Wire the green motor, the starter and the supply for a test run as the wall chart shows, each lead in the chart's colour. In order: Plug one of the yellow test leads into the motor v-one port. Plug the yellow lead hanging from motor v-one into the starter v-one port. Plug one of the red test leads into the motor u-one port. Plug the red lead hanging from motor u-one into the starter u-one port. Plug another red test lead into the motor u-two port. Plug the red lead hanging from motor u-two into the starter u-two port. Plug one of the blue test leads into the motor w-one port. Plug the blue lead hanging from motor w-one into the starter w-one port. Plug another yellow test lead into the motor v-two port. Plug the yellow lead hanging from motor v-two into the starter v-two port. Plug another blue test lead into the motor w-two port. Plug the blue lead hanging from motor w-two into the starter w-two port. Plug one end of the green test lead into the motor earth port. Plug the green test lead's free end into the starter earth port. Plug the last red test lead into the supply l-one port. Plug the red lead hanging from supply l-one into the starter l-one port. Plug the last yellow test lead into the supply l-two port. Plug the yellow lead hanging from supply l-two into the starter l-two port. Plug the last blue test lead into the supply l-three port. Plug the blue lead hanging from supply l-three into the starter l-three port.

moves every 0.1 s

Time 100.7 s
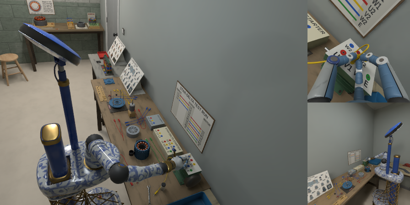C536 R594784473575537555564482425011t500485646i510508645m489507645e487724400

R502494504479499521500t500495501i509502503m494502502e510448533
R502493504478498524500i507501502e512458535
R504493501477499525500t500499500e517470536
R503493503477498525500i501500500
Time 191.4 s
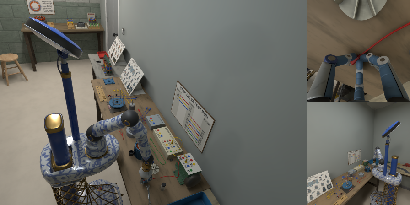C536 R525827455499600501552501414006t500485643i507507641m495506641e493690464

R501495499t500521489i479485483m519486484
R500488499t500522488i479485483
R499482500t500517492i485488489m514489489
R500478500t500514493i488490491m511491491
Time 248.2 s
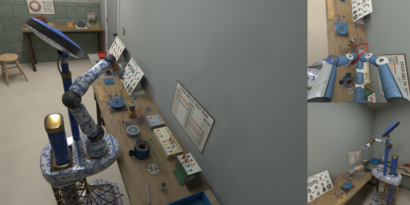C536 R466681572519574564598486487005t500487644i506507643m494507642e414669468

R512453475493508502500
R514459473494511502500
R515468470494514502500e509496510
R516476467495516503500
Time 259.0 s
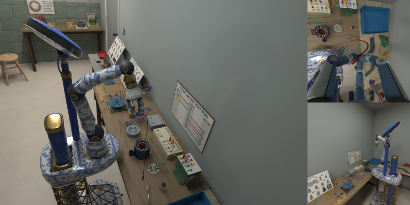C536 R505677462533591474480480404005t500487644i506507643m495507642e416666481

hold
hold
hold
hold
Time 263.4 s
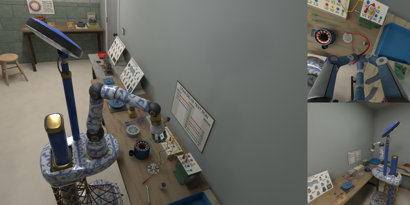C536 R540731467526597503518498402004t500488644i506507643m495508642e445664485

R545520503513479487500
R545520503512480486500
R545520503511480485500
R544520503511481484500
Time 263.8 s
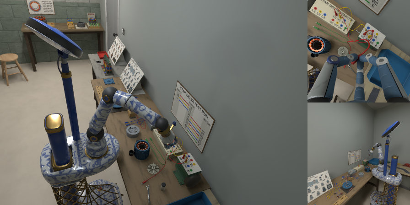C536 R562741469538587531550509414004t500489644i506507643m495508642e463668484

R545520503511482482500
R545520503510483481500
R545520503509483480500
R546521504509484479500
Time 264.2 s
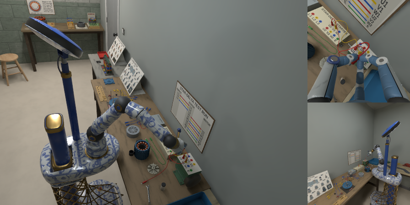C536 R578749471546573550569505428004t500489644i506507643m495508642e481677476

R546521504510486478500
R545522505510487476500
R542524508511490475500
R540527512513493474500
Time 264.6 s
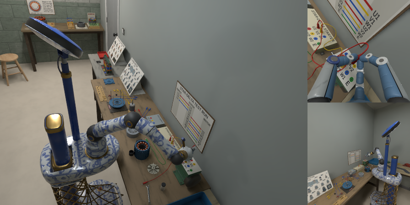C536 R597759474554550568582491443004t500489644i506508643m495508642e497693465

R531532516515498476500
R522535516515501480500
R511532511510502487500
R504525504
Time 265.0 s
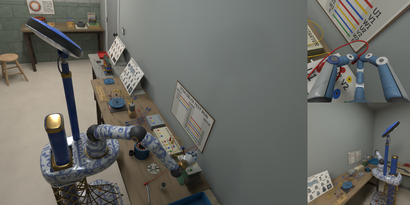C536 R607774480562520576578480441004t500489644i506508643m495508642e506711456

R500513500t500517490i483486486m516486486
R500504500t500513494i487489491m511489491
hold
Ri487488490
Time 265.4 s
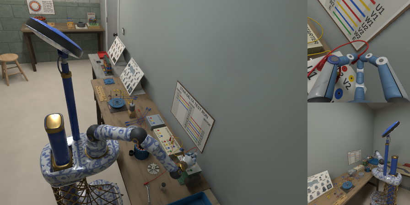C536 R607776480563519576578479441005t500488644i506508643m495508643e507713455

Rt500514493m512488491
Ri486488489m513488490
R500500500501500499500
R499502500502500498500t500515492
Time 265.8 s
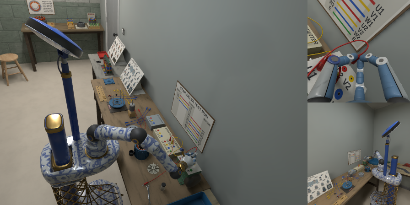C536 R607776480563519576578479441004t500488645i506508643m495508643e507714455

R498506500503500497500
R498511500
R498513500t500516491i484486487m515486488
R499510500t500519489i481485484m518485485
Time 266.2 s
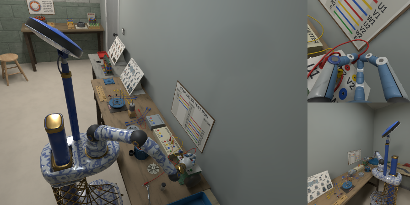C536 R606779480563515576577479440004t500488645i506508643m495508643e508717454

R499506500t500521487i478483481m520483482
R500503499m521483481
Rt500521487
hold
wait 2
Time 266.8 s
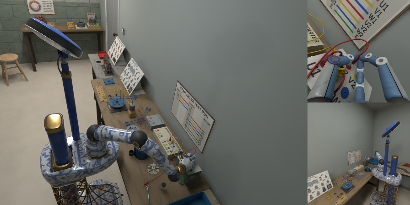C536 R606781480563515576577479440004t500489645i506507643m495508643e508718453

R500502499501499498500
R500504499502499496500
R501504499502500497500
R501504500
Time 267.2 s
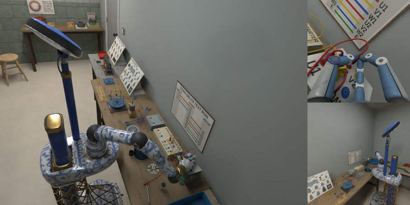C536 R606782480563512577577478440004t500489645i506507643m495508643e508720452

R501503501
R501503501
R501502500
R501502500
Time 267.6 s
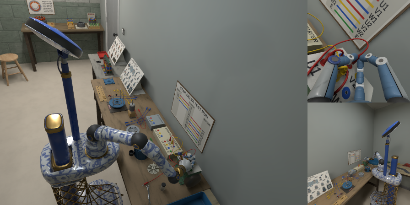C536 R606782480563512577577478440004t500489645i506507643m495508643e509721452

R501502500
hold
hold
hold
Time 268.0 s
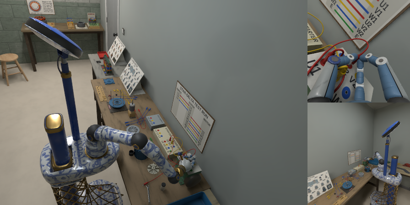C536 R606783480563512577577478440004t500489645i506508643m495508643e509721452

hold
hold
hold
R499502499497500501500t500523486i476482479m522482480
R497503497494500504500t500524485i475482478m523482478
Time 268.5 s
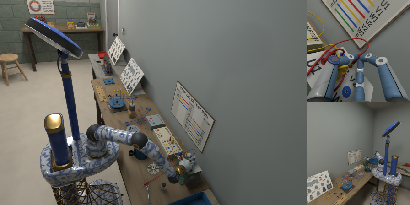C536 R606783480563514576577478440004t500489645i506508644m495508643e508721452

R496504496493500505500i475481477
R496505495493500505500m524481477
R497506495495500504500
R498506497497500503500
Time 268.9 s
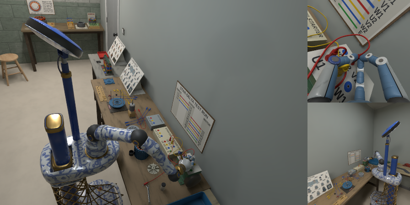C536 R605784479562523575578478442003t500489644i506507644m496508643e508717454

hold
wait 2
R499502499t500521487i476483480m521484480
R500500501497499502500t500511494i488490491m510490491
R500497501489499507500t500498500i503498500m495499500
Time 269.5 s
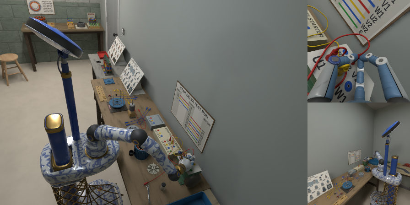C536 R605784479561525575579478442004t500489645i507507644m496508644e508716455

R500495501481499513500t500493502i509502503m489503503
R500493502476499516500t500492502m490502503
R502492502475499517500t500493502i508501503m492501503
R503492502475499517500i507500502m496500501
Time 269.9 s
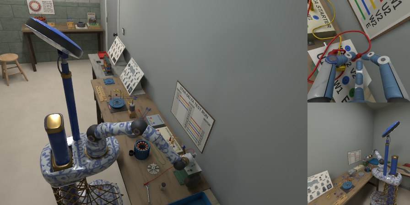C536 R605783479551558563584479450018t500482647i513510646m486509646e507706467

R503492502476499518500i506499501
R503492502476498518500t500501500
R503493502475498518500i501500500
R503494502475498518500i498500500
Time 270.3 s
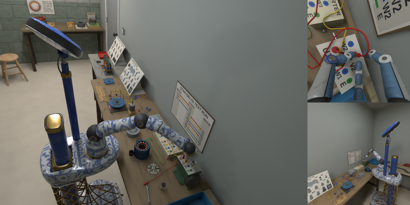C536 R605781480531587539590486459022t500481647i519509647m484509647e510708481

R504494503477499517500t500501500
R502496502485499511500i498500500
hold
hold
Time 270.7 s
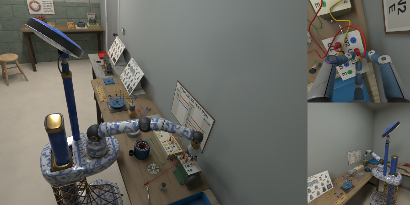C536 R605780480516597519593492463021t500482647i516509647m484509647e515718485

hold
Rt500503500i497498500m502498500
Rt500505500i495497500m504497500
R500500500t500505500i495497500m504497500
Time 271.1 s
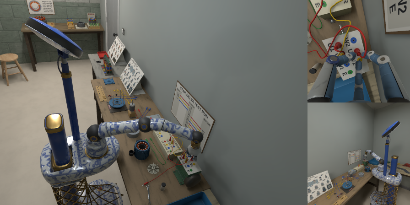C536 R605780480516597519593492463016t500485647i514508647m486508647e515719485

Rt500505500i495497500m505498500
Rt500503498i495497497m504498498
Rt500511494i485492491m514492492
Rt500502499i496498498m503498499
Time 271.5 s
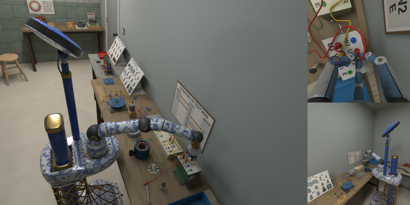C536 R605780480516597519593492463003t500490645i508505646m493504644e516719485

R499500502t500506498i491494496m506497497
R498502504t500512494i484490490m512493492
R498505504t500515491i480488485m516491488
R499508502t500514492i482488487m514492490
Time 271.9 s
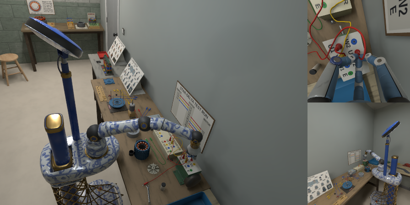C536 R605780481516597519593492463000t500492645i505506645m498501642e515717486

R500510501m510494493
R500514501t500511494i486488489
R500517501i486488490m509495494
R500519501
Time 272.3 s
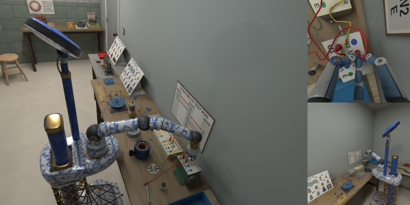C536 R605781481517597520592491463000t500492645i505507644m498501642e515717486

R500519501t500513493i484486489m511494492
Rt500514492i483485488m512492491
Rm513492490
Ri483484488m514492490
R500512502i483486488m513492490
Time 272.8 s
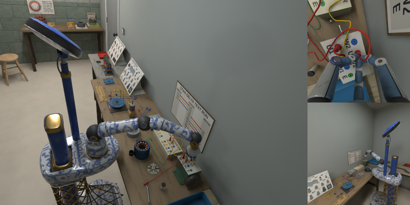C536 R605783481517597520592491463000t500492645i504508643m498502642e515717486

R500506501t500508495i490490493m507496495
R500499500t500495500i504499500m493503502
R499486499t500486502i514505503m484509505
R496471498500501500500t500484502i516506503m484510505
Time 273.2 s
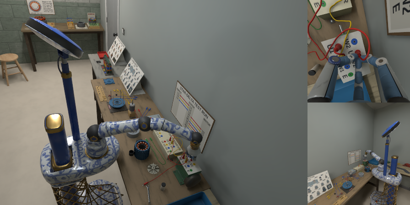C536 R605781481516597519593492463006t500487645i507509644m492504643e515717486

R486459493501503501500t500490502i517503503
R475458488502506503500i509500501e484466504
R461467484502509506500i502499500
R451480482502510508500
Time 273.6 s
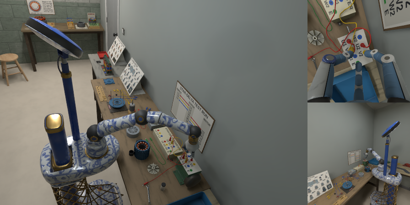C536 R598766477515597520590495457031t500477647i522512647m481511647e508703487

R446494480500510509500
R445505479498509509500
R445514481495508508500
R446519481493507507500
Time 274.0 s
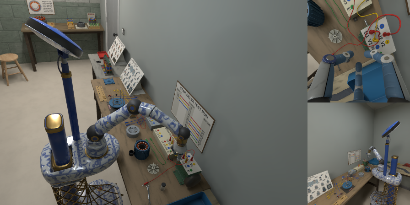C536 R573766468507598517582504444030t500477647i520512646m481511647e496688491

R448523482493506506500
R450526482493506506500e482486511
R452531483494506505500
R454535484495507504500
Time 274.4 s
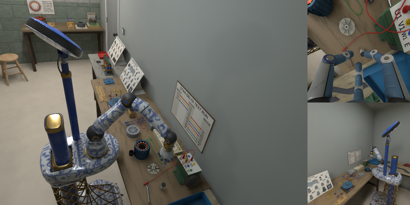C536 R552777460502600508577504436030t500477647i520512646m481511647e487681495

R457539485496507502500
R460542486497507501500
R464545488497508501500
R470546489497508501500
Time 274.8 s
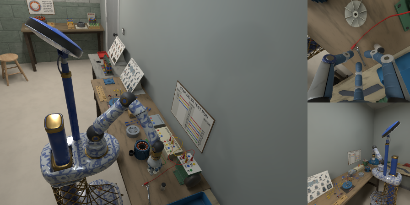C536 R535794454501600503569502428030t500477647i520512646m481511647e487680493

R481540493497507500500
R491531497498505500500
R498517500499503500500
hold
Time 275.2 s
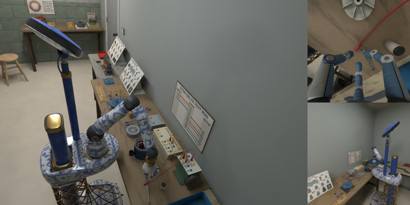C536 R530808452500600501563500422030t500477647i520512646m481511647e492685492

R500500500
hold
R500501500t500498500i502501500m497502500
R500510499t500494500i505502500m495503500
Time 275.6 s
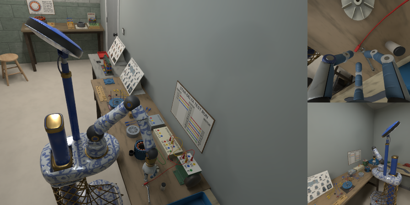C536 R530808452500600501563500422031t500477647i521512646m480512647e492685492

R500519498m495503500
R501524498499500500500i503502500
R500525499
R500525499
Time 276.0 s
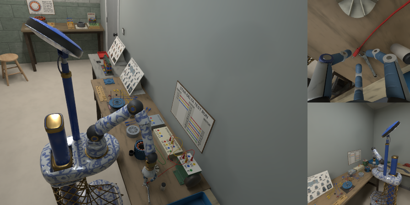C536 R530818451500600500563500422041t500471647i525514646m475514647e498690490

R500524499500500500500e514516496
R500519500e511513497
R499512501
R497506504
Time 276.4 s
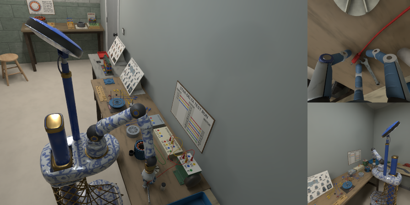C536 R530826451500600500563500422041t500471647i525514646m475514647e502695488

R494502507
R492501510
R491501510
R492501510m499499500
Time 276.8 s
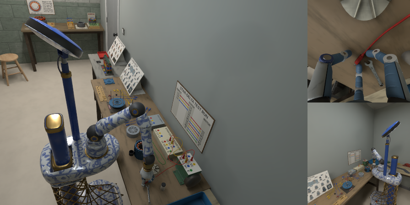C536 R527826455500600500563500422041t500472647i525515646m476515646e501693489

R493501509t500499500i500499501
R500500504
R506499499m499499500
R506499497
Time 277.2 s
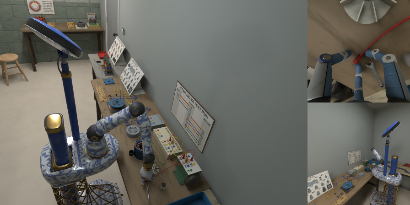C536 R528826456500600500563500422041t500471647i524514647m475514646e500693489

Ri501500500m500500501
Ri501500500m501500500
Rm501500500
R500500500t500503500i497498500m503499500
R502502499500501500500t500505500i495498500m505498500
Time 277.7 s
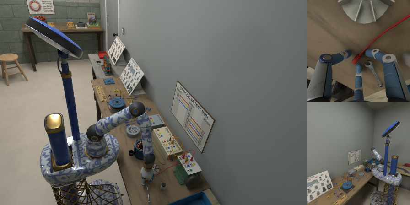C536 R528826456500600500563500422038t500473647i524513647m476514647e501693489

R504504498500502500500t500505500m505498500
R503507498t500503499i495498498m505497498
R501510499t500511496i485494494m514492494
R500510499t500515493i480491490m520489490
